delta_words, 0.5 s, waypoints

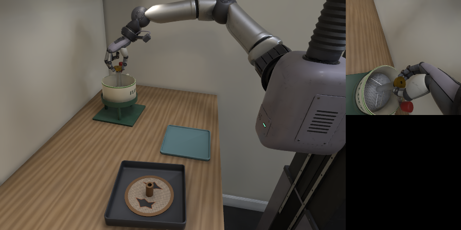R -188 294 802, 2 100 2, -93 2 -37, 23, tips 13 22 104, 21 58 105, 5 58 105, -8 34 51. Base. Camera 1359, 4 52 85, 100 -7 0

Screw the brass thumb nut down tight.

R near 1 cw 67 tipleft 1 close 15t501512497i499494499m500494498r500501496 B500500500
